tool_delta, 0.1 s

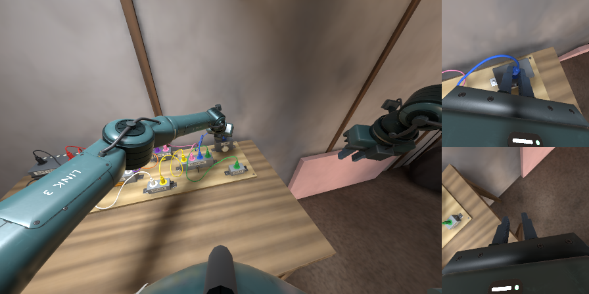R 382 291 330, 10 90 42, 97 1 -26, 26. L 12 406 614, 17 77 62, 96 0 -26, 13. Base. Head 0 38. Camera 506, 0 61 79, 100 0 0

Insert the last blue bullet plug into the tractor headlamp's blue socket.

R501500502500500500500 L488500512500498500487 B500500500
